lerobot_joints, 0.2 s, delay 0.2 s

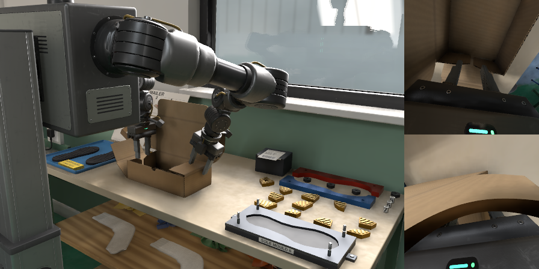R joints 73 18 -98 87 -53 -7 150, 517 -25 884, 3 41 -91, 8 -91 -41, 56. L joints 89 29 -122 103 -58 -8 75, 478 233 883, 1 0 -100, -100 -5 -1, 43. Torso joints 829. Base. Camera -444 -859 1346, 73 63 -26, 65 -76 1
{"right_j1.pos": 73.2, "right_j2.pos": 18.3, "right_j3.pos": -97.9, "right_j4.pos": 87.3, "right_j5.pos": -52.6, "right_j6.pos": -6.7, "right_j7.pos": 149.6, "right_grip.pos": 51, "left_j1.pos": 89.1, "left_j2.pos": 29.0, "left_j3.pos": -122.2, "left_j4.pos": 103.0, "left_j5.pos": -58.0, "left_j6.pos": -8.2, "left_j7.pos": 75.2, "left_grip.pos": 39, "t1.pos": 829.0, "forward.pos": 0.0, "left.pos": 0.0, "turn_left.pos": 0.0}

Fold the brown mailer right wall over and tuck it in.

{"right_j1.pos": 76.9, "right_j2.pos": 6.0, "right_j3.pos": -105.1, "right_j4.pos": 81.7, "right_j5.pos": -63.4, "right_j6.pos": -16.0, "right_j7.pos": 159.9, "right_grip.pos": 37, "left_j1.pos": 88.0, "left_j2.pos": 28.9, "left_j3.pos": -122.6, "left_j4.pos": 101.4, "left_j5.pos": -57.2, "left_j6.pos": -7.8, "left_j7.pos": 73.9, "left_grip.pos": 41, "t1.pos": 827.3, "forward.pos": 0.0, "left.pos": 0.0, "turn_left.pos": 0.0}
